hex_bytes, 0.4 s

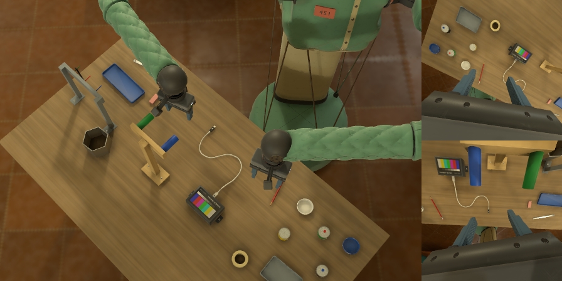R -168 1458 724, 0 100 0, -89 0 46, 68. L 108 1430 476, -8 99 -12, -90 -2 44, 68. Camera 1787, -4 92 39, 100 4 0

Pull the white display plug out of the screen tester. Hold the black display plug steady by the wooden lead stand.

62F732B738068109747B576BAB8BCE7C386C9567BB
